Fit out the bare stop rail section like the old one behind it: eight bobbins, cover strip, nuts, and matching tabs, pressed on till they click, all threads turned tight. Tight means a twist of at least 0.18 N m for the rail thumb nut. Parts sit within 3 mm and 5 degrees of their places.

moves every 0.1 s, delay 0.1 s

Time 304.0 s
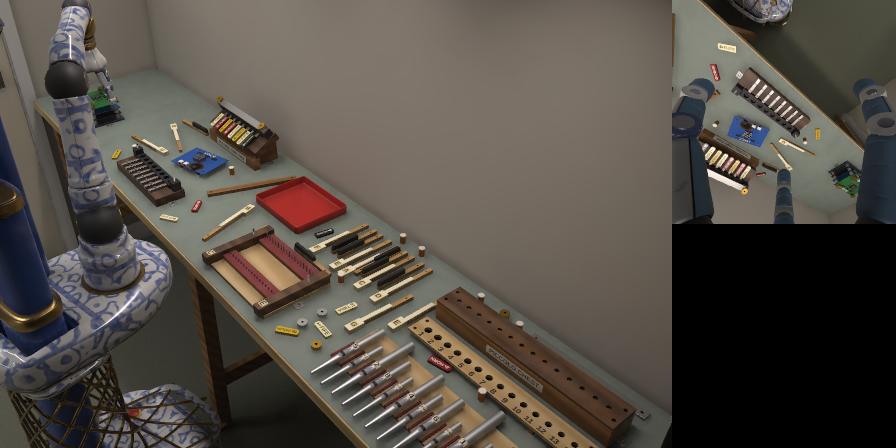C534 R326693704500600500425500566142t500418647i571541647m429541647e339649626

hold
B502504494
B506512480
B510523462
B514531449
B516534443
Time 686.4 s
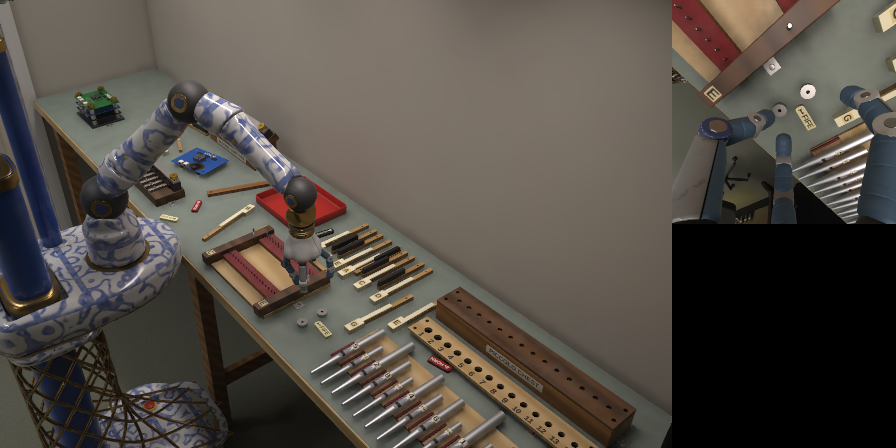C534 R476755567500600501587501450056t500481646i560535647m483509647e414655604

R522521477
R513522487
R506520494
R502511499
R500504500
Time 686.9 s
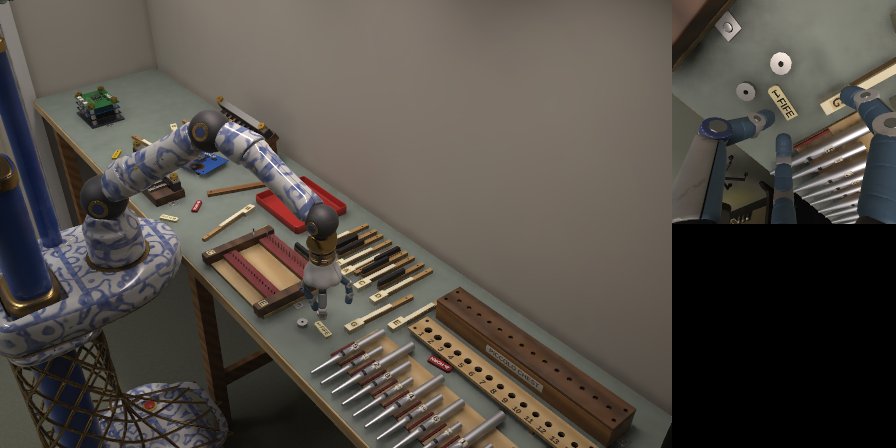C534 R485766556499600500586501449056t500481646i560535647m483509647e424668597

hold
hold
R500499501t500508500i506503500m508496499
Rt500511500m509495500
Rt500510500i506503500m509495500
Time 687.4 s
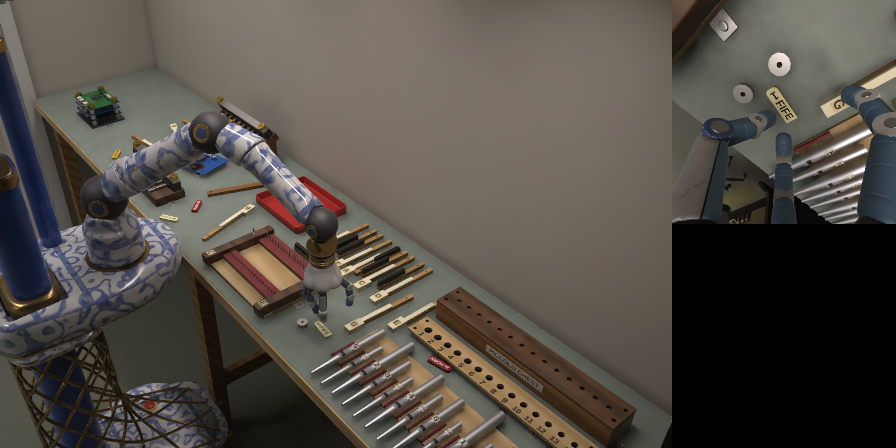C534 R485767556500600500586500449053t500484647i562536647m486508647e424668597

hold
hold
hold
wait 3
R500508501
R500516501
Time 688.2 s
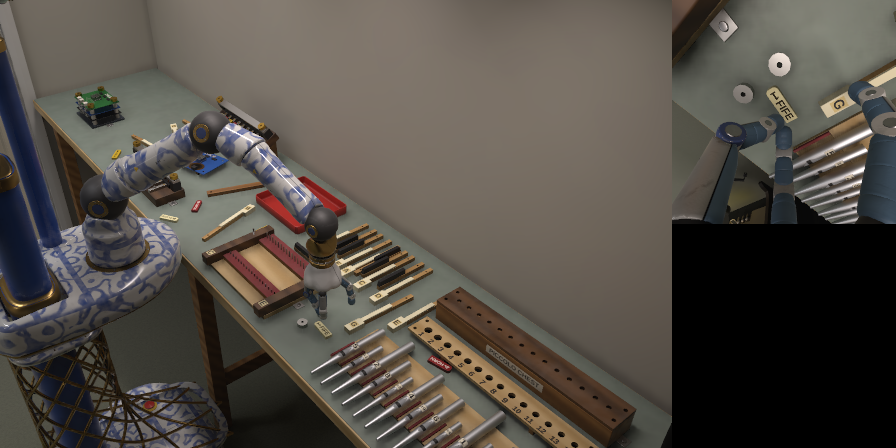C534 R485767556500600500586500449047t500492647i567538647m492504647e424668597

R500519501
R500518501500500499500
R500512501
R500508501
R500504501
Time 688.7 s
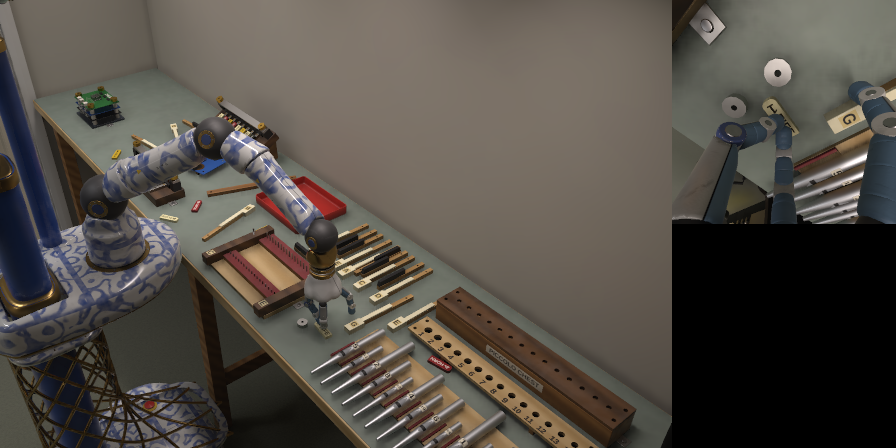C534 R485775557500600500586500449047t500492647i567538647m492504647e427672596

R500501500
hold
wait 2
R500501500
hold
R500501500
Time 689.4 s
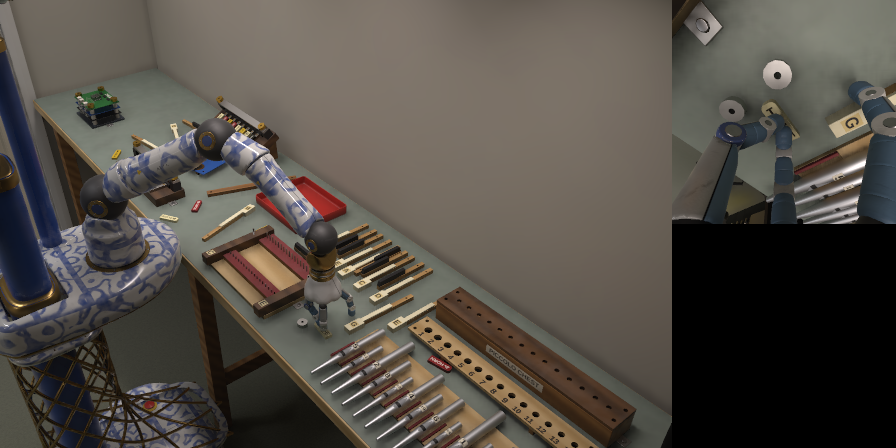C534 R485777557500600500586500449047t500492647i567538647m493504647e427672596

R500500500
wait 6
R500501500
R499502502
R495503507
R491503512
R489502515m500499499
R489502515
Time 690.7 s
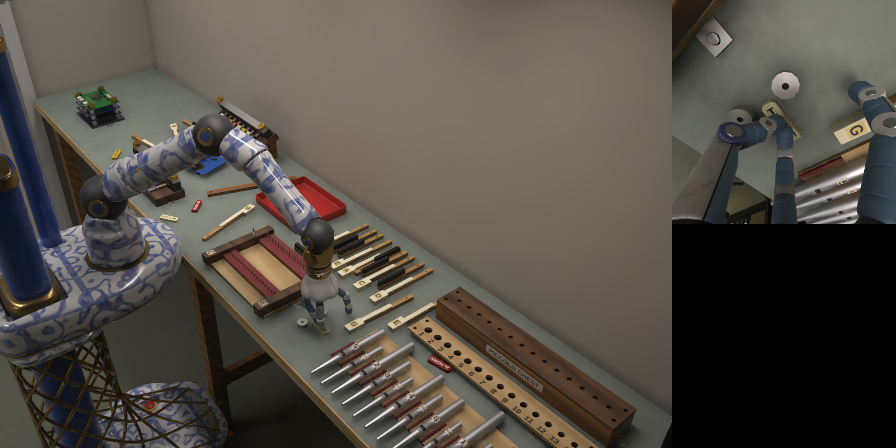C534 R483777560501600500586499449046t500492646i567538647m494505647e426670598

R489502514m499497499
R492502510t500499501m499497500
R496502505m499496500
R498502502t500497502m500498501
Rm501500500
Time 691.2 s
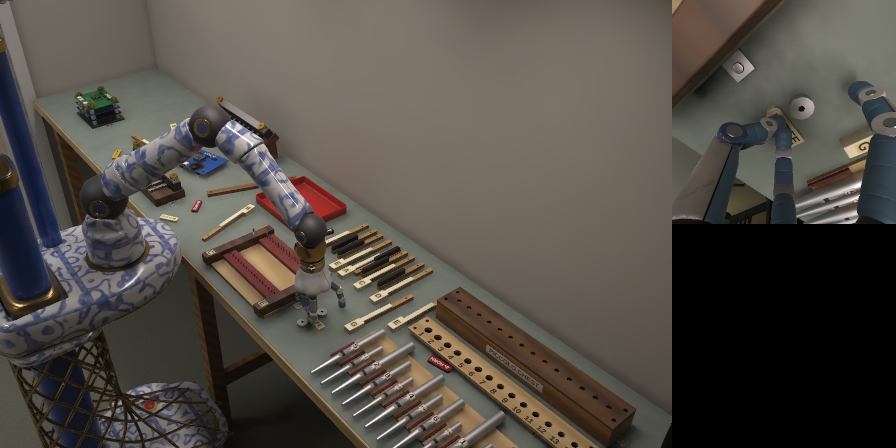C534 R480777565501600500586499449046t500493646i567538647m492504646e424667601

Rt500496502
R499500500501502501500t500496502m501500500
R499495501501507500500
R497490502500516500500
R495489504500529500500t500501499
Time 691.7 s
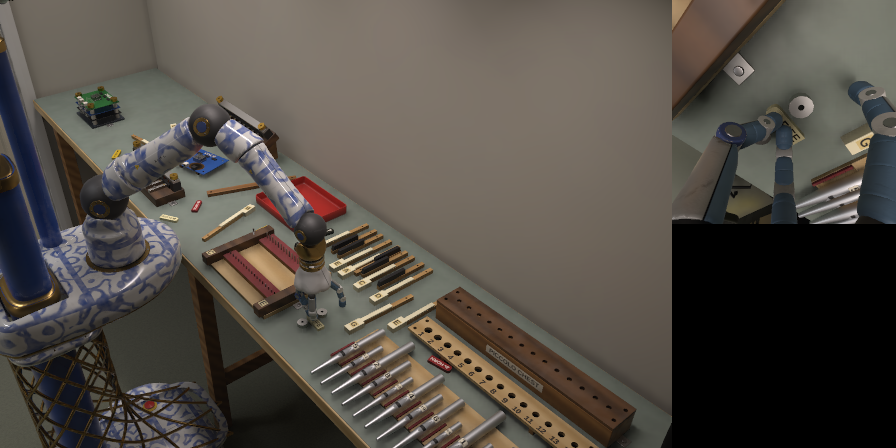C534 R479775565501600501582500442048t500489648i567538647m493504647e423666602

R497493503500526500500t500503498
R499498501
hold
Rm499500500
R500499500500501500500
R500498500500504500500
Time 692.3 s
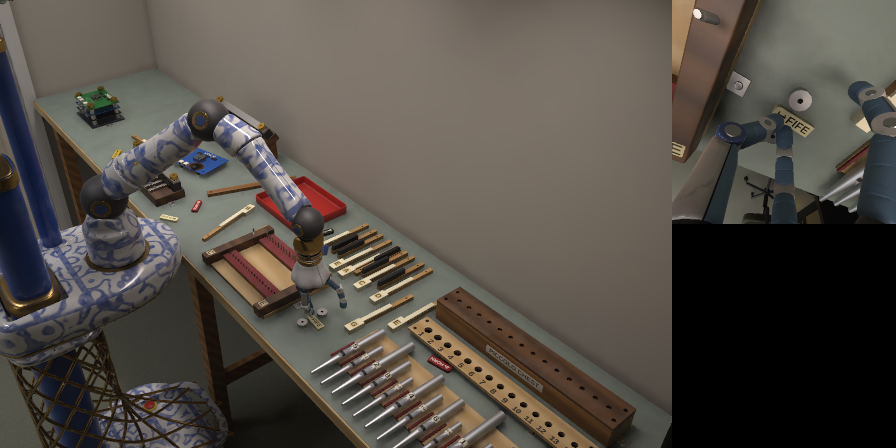C534 R478773566501600500563500423046t500491647i567538647m494504647e422665605

R499496501499509500500
R497494503499524500500
R495492506500538500500
R494492506500544500500
R494493506500545500500
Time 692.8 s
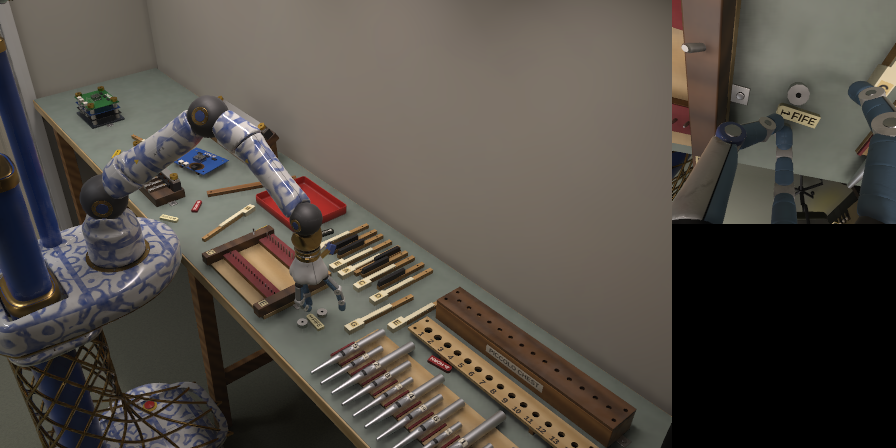C534 R477770568501600500532500405047t500491647i567538647m493505647e421664609

R494493506500545500500
R494495505499541500500
R496499504499529500500
R498503502500517500500
R499503500500508500500
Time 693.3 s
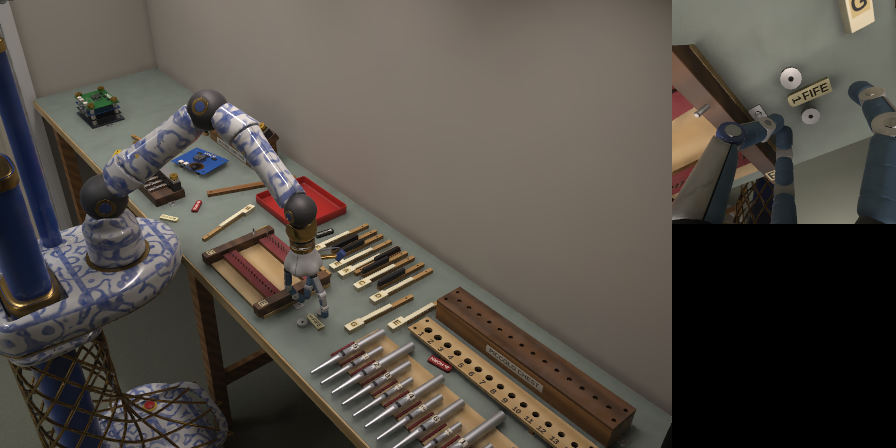C534 R474768571501600499459499409047t500491647i567538647m493505647e420664618

hold
hold
R501508500500499500500
R502517499500498500500
R503520498500498500500
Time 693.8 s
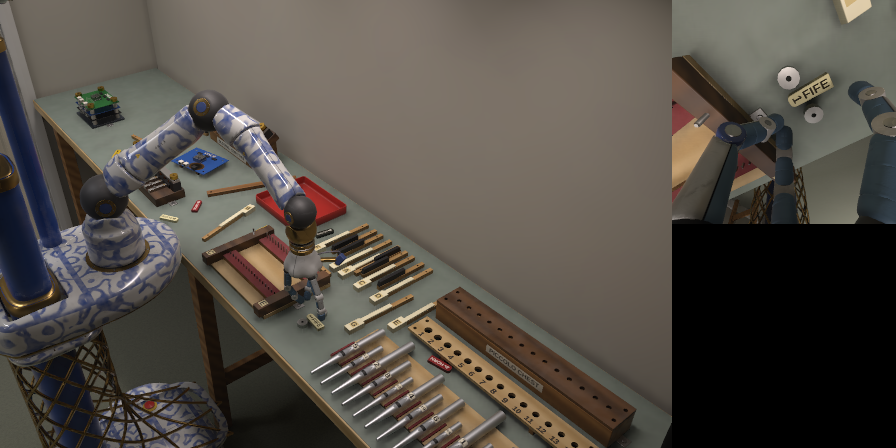C534 R474770571501600499452499412047t500491647i567538647m493505647e421665618

R503519498500498500500
R502515499
R501510500
R500504500
R499501500
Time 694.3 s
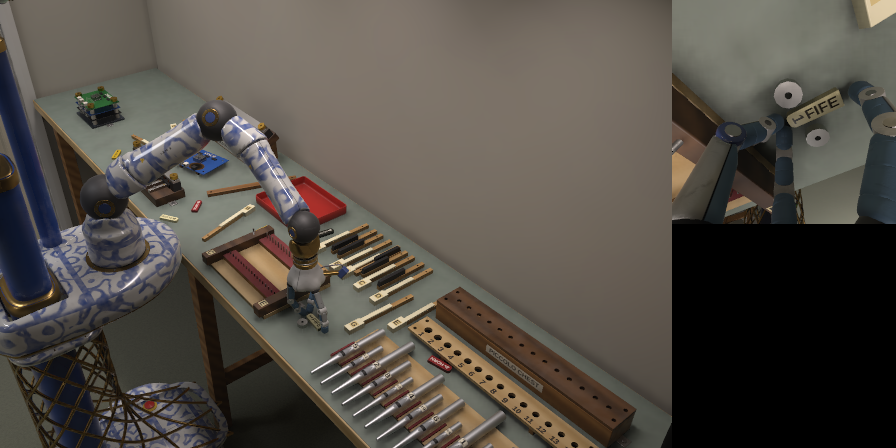C534 R475779570500600499455499411047t500491647i567538647m493505647e425671616

Rt500501500
Rt500502500m500499500
Rt500503500i496498500
Ri490494503
Ri490494502
Rt500502499i491495502m500499500
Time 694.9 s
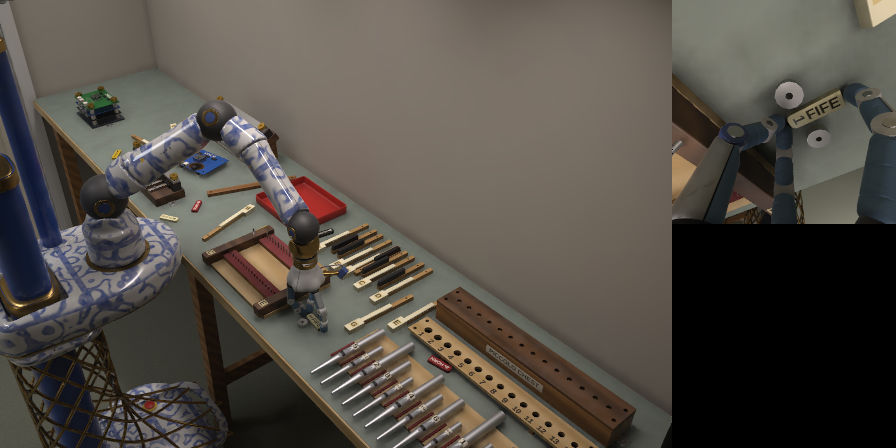C534 R475779570501600499455499411042t500493647i561535648m493505647e425670616

Rt500501498i493496501
Ri491495501
Rt500500497i490495501
Rt500500498m501500499
Ri491495501m502501499
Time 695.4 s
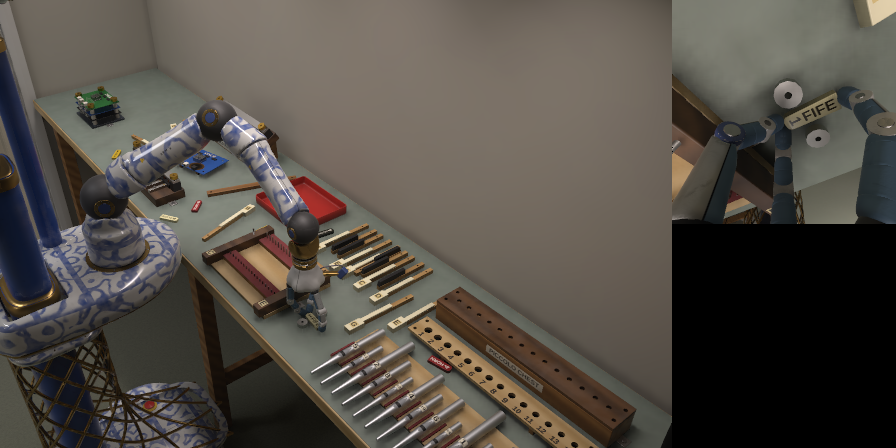C534 R475779570500600499455499411039t500491646i557533648m492503647e425670616

Rt500502500
Rt500505500m503503500
Rt500510499m504504500
hold
R500499499
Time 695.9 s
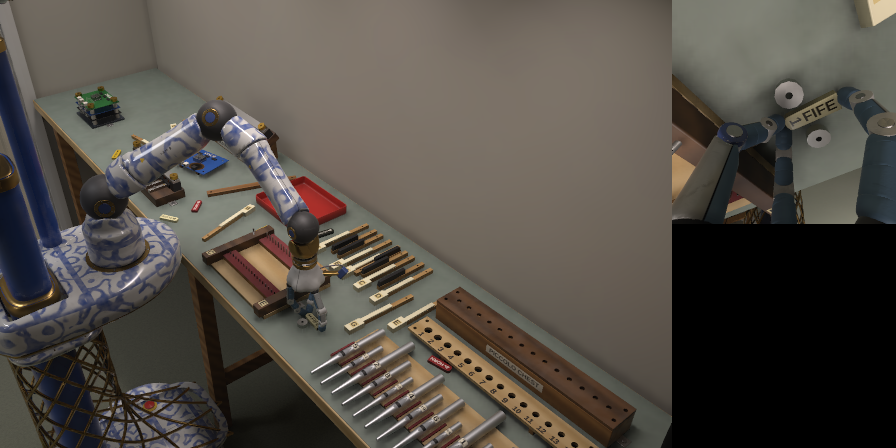C534 R475779570501600499455499411038t500493647i557533648m493505647e425670617

R500493499t500497499m500498499
R500485500t500493499m500495498
R498479502500499500500t500494498m501492497
R496477504t500495498e490488506
R493476507501498500500t500500499m504499499e487485508
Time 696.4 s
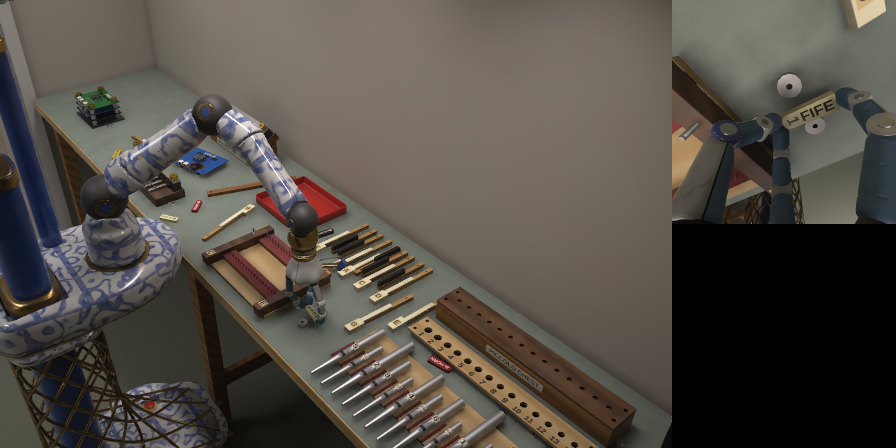C534 R474772571501600499455499410040t500488646i555532648m492500646e423667617

R489476511500496500500t500505501m505504501
R484477516500494500500
R479480521500493500500
R475484525500491500500
R472488529500490500500
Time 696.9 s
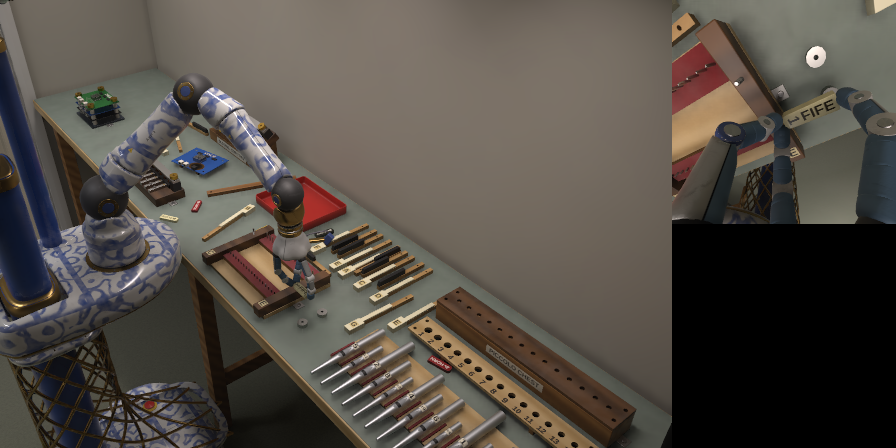C534 R466760579502600499465500406039t500490647i556533648m492502648e412656622

R468492532500489500500
R465495534500488500500
R464498536500488500500
R464499537500487500500
R463499538500487500500
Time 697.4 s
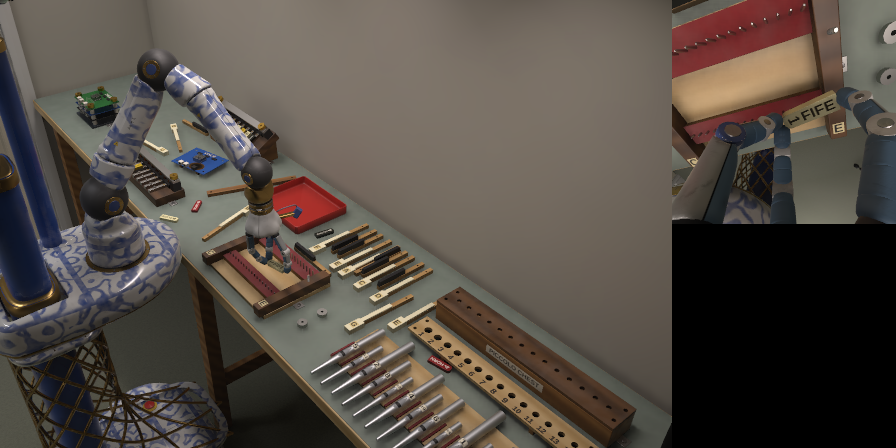C534 R448757598503600500486500401039t500490647i556533648m492502648e393643627

R462500538500487500500
R462500538500487500500
R464499538500487500500
R468500541500487500500
R472500544500487500500
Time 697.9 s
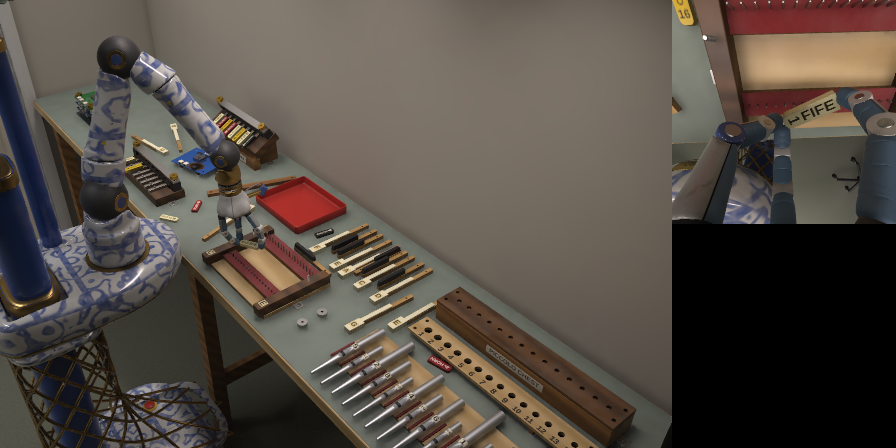C534 R428757620505600500511499401039t500490647i556533648m492502648e372634625

R475500546501487500500
R476499547501488500500
R474499546500488500500
R471499544500488500500
R467500541500489500500
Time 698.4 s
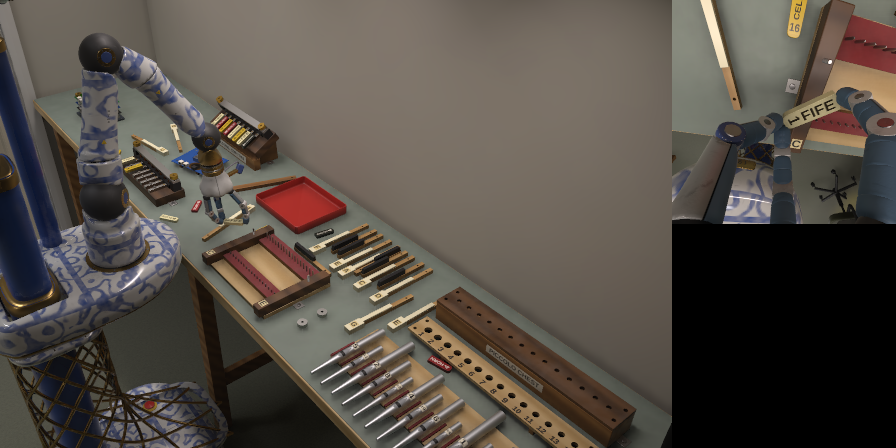C534 R414757646506600500535498406039t500490647i556533648m492502648e362633625

R464500538501489499500e483500503
R460499536501488499500
R457499531500488500500
R455500527500488500500
R452500525500487500500
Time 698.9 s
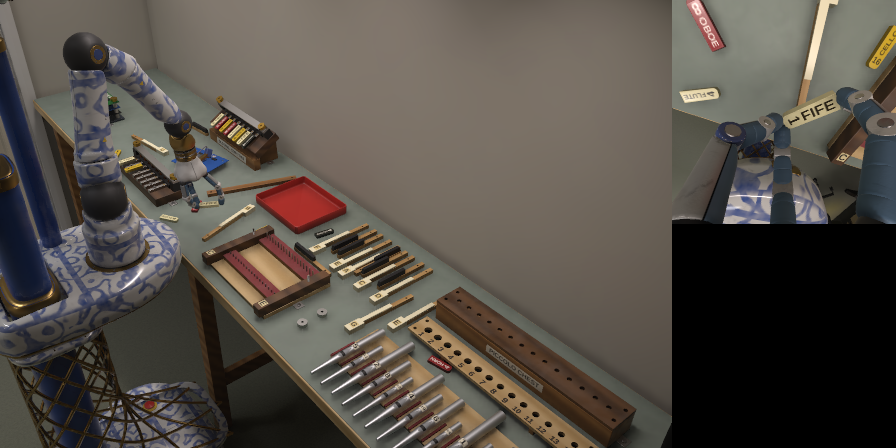C534 R393757665508600501555496416039t500490647i556533648m492502648e353632626

R453499524500487500500
R455499527500487500500
R459500532499487500500
R462500536499487499500
R463500537500487500500
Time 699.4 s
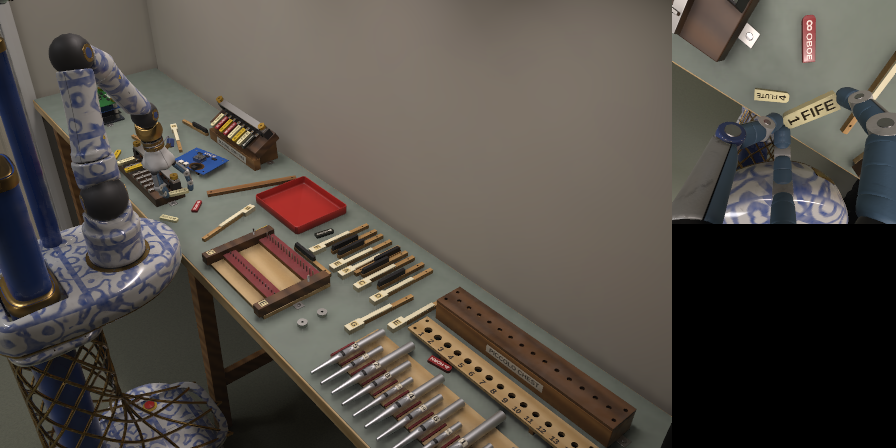C534 R368757682509600501574494433039t500490647i556533648m492502648e344634629

R463501537500488500500
R465502537499488500500
R467503535499488500500
R470504531500489500500
R473506528500491500500
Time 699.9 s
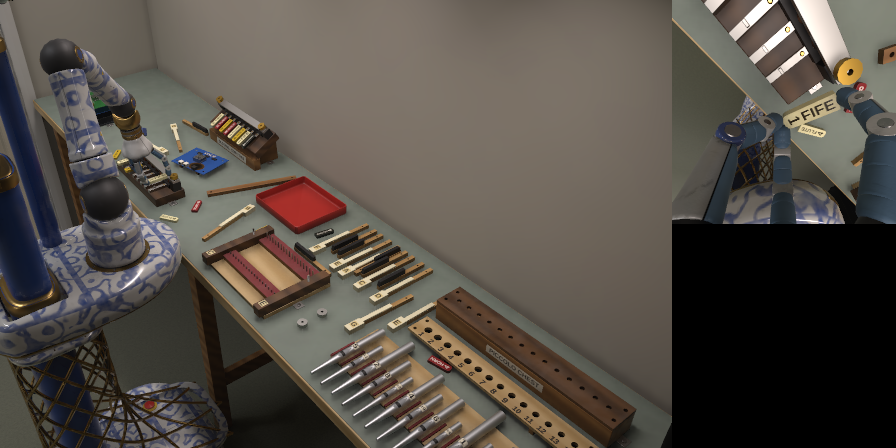C534 R349758701511599501587491451039t500490647i556533648m492502648e333640640

R476510525500492500500
R481514520500493500500
R490517512
R497517504501499500500
R500510500
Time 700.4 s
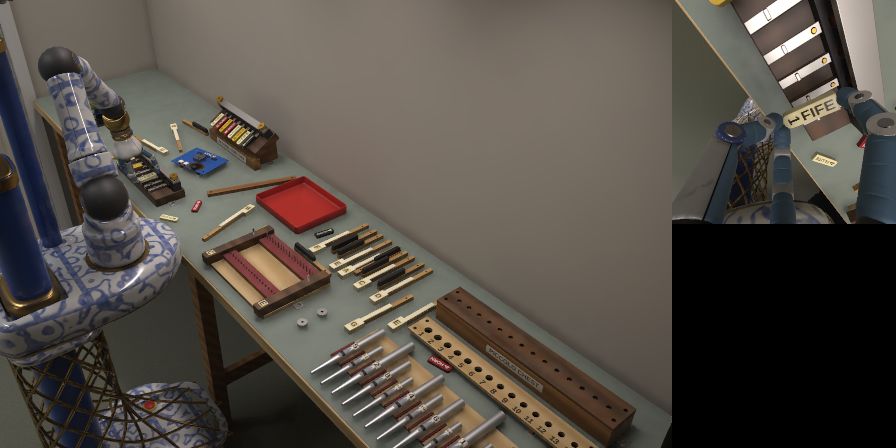C534 R339765712511599502592490462039t500490647i556533648m492502648e327649650

R500503500
R500500500
hold
hold
R501500499500498500500
R501502499
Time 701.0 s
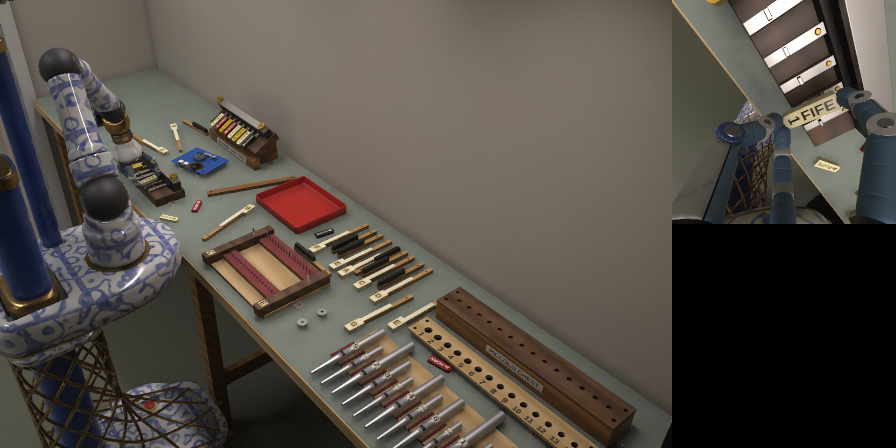C534 R339767712511599503592490462039t500490647i556533648m492502648e326650651

R501503500500499500500
R501503500
R501503500
R500503500
R500502500
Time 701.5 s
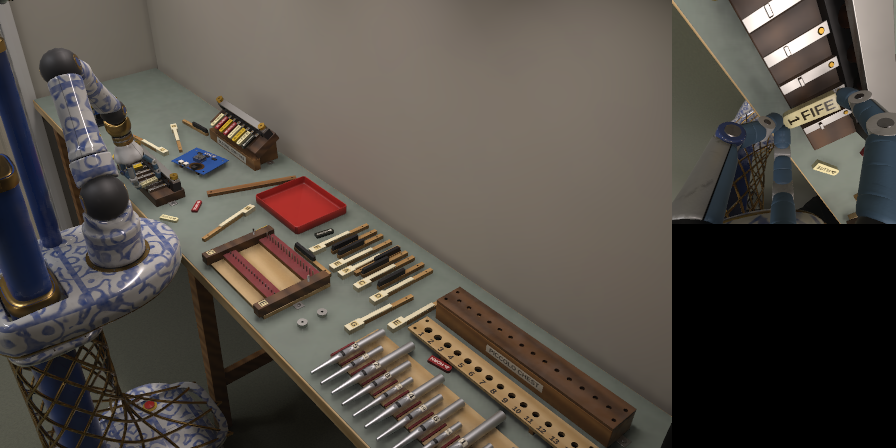C534 R340769712511599503593490464039t500490647i556533648m492502648e326650652

hold
Rt500503499m500503499
Rt500505498m499506499
Rt500494499i502501500m495505500
Rt500493499i503502500m495504500
Rt500493499i504503500m494503500
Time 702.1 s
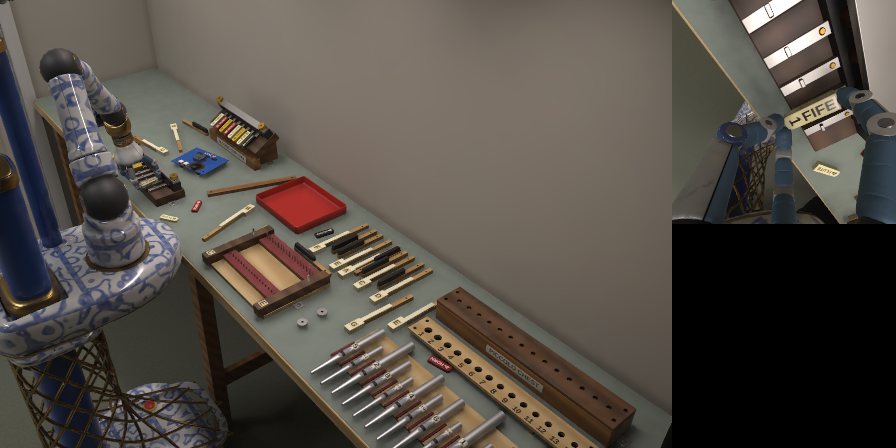C534 R340769712511599503593490464041t500491647i557533648m491505647e326651652

Rt500491500i503502500m493502501
Rt500494501i500500499m496501501
Rt500497501m498501500
Ri499499499
Rm500501499
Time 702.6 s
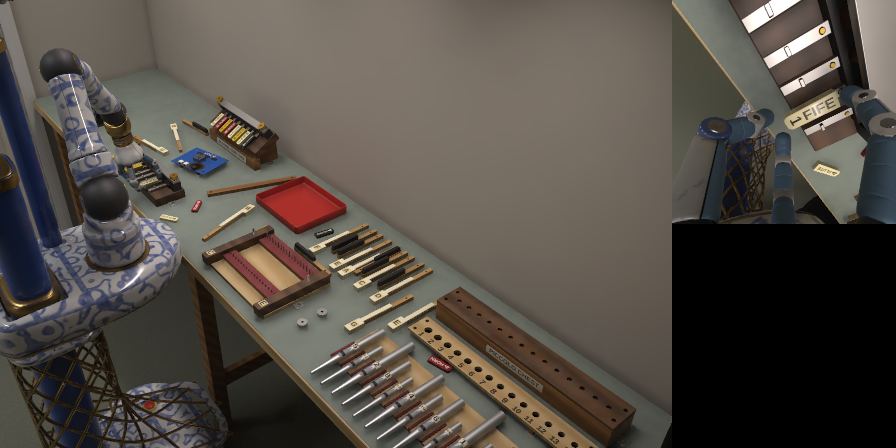C534 R340769712511599503593490464055t500480647i559535647m484509647e326651652

Rt500501500
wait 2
R502489499500499500500
R505480498499497500500
R518482494499490500500
R533489490498482500500
R542493487497478501500
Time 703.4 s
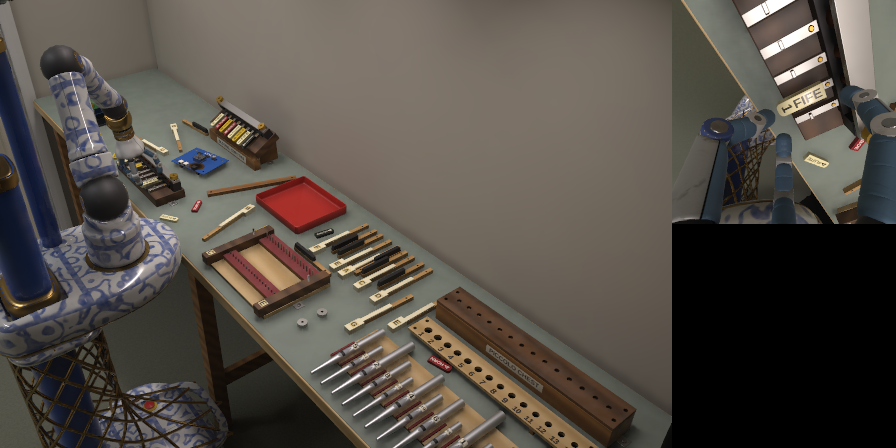C534 R343763711511599503595490471055t500481647i559535647m484509647e330647649

R545495486497476501500
R546498486497474500500
R549499484496473500500
R551499484497473500500
R551500484497472500500
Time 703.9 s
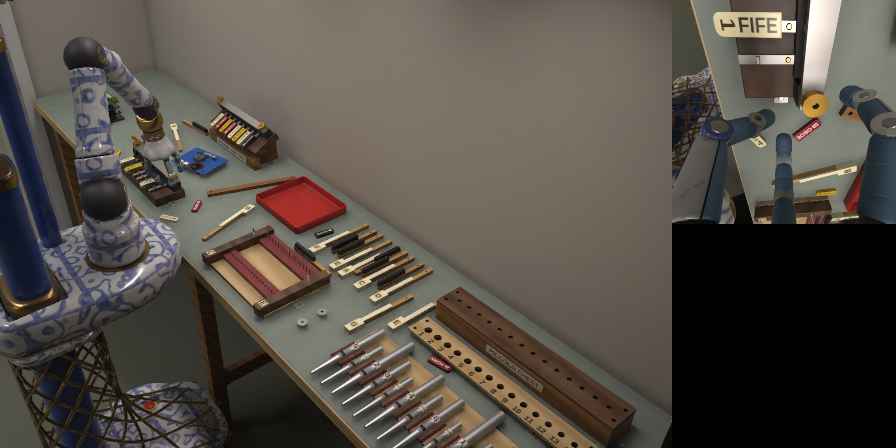C534 R368761702509600502598491517055t500481647i559535647m484509647e347641646

R552500484497471500500e527498498
R553500484497471501500e528500498
R552500484497472501500
R553500484498471500500
R552500484498471500500
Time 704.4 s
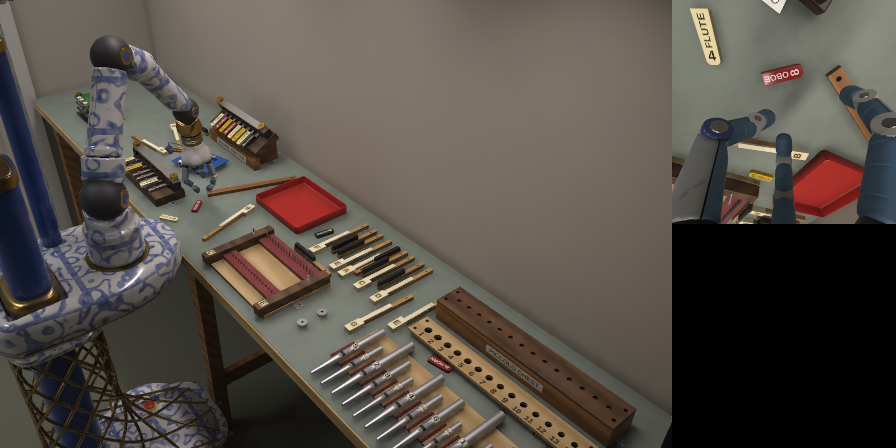C534 R397761693506600501575494566055t500481647i559535647m484509647e363640644

R551500483498471500500
R552499484498471500500
R553499484498471501500
R553500484498471501500
R552500484499471500500
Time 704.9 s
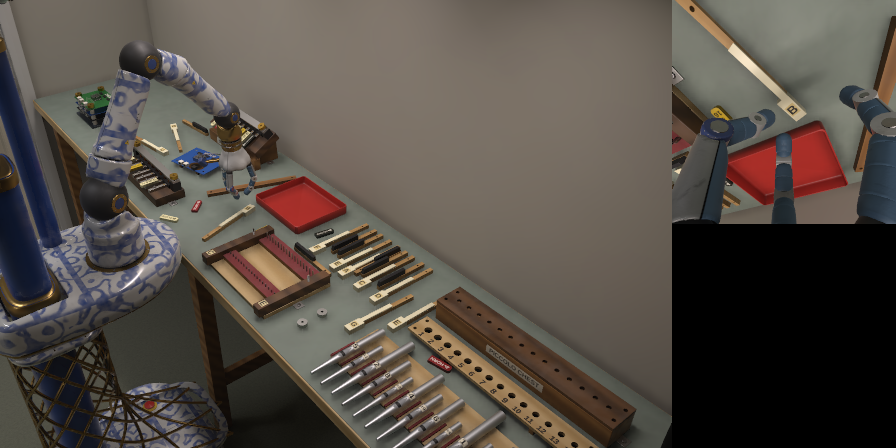C534 R425761683504600501530498596055t500481647i559535647m484509647e381643641

R551500484499472500500
R552500484499472500500
R553501484499471500500
R552501483499471501500
R550500484499472501500
